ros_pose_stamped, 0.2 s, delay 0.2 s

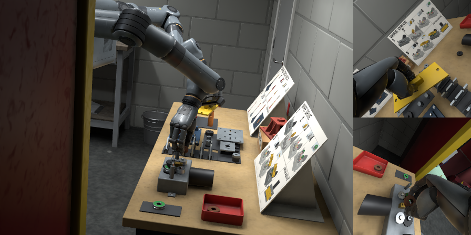R 521 -149 978, -1 -2 -100, -17 -98 2, 28, tips 16 23 123, 25 68 125, 6 67 124, -13 42 56. L 506 192 1045, 0 -1 -100, -100 5 0, 7, tips 17 -34 123, 24 -57 125, 6 -57 125, -14 -43 56. Base. Camera 928 -1528 1534, -29 91 -30, 94 33 10
right_pose: {position: {x: 0.5214, y: -0.1487, z: 0.9779}, orientation: {x: 0.996, y: -0.087, z: -0.002, w: 0.012}}
right_gripper: {position: 0.0282}
right_thumb: {thumb_x: 0.0164, thumb_y: 0.0227, thumb_z: 0.1232}
right_index: {index_x: 0.0254, index_y: 0.0680, index_z: 0.1246}
right_middle: {middle_x: 0.0056, middle_y: 0.0669, middle_z: 0.1240}
right_ring: {ring_x: -0.0135, ring_y: 0.0420, ring_z: 0.0564}
left_pose: {position: {x: 0.5059, y: 0.1923, z: 1.0448}, orientation: {x: 0.690, y: -0.724, z: 0.004, w: 0.000}}
left_gripper: {position: 0.0072}
left_thumb: {thumb_x: 0.0170, thumb_y: -0.0336, thumb_z: 0.1229}
left_index: {index_x: 0.0244, index_y: -0.0575, index_z: 0.1249}
left_middle: {middle_x: 0.0056, middle_y: -0.0571, middle_z: 0.1245}
left_ring: {ring_x: -0.0136, ring_y: -0.0433, ring_z: 0.0558}
base: {forward: 0.0000, left: 0.0000, turn_left: 0.000}

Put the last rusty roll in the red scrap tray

right_pose: {position: {x: 0.6211, y: -0.2153, z: 0.9789}, orientation: {x: 0.989, y: 0.145, z: 0.001, w: 0.010}}
right_gripper: {position: 0.0137}
right_thumb: {thumb_x: 0.0185, thumb_y: 0.0413, thumb_z: 0.1185}
right_index: {index_x: 0.0245, index_y: 0.0565, index_z: 0.1217}
right_middle: {middle_x: 0.0056, middle_y: 0.0584, middle_z: 0.1212}
right_ring: {ring_x: -0.0133, ring_y: 0.0420, ring_z: 0.0563}
left_pose: {position: {x: 0.5065, y: 0.1916, z: 1.0448}, orientation: {x: 0.690, y: -0.724, z: 0.003, w: 0.000}}
left_gripper: {position: 0.0000}
left_thumb: {thumb_x: 0.0236, thumb_y: -0.0726, thumb_z: 0.1019}
left_index: {index_x: 0.0224, index_y: -0.0341, index_z: 0.1137}
left_middle: {middle_x: 0.0056, middle_y: -0.0388, middle_z: 0.1143}
left_ring: {ring_x: -0.0134, ring_y: -0.0434, ring_z: 0.0558}
base: {forward: 0.0001, left: 0.0000, turn_left: 0.000}
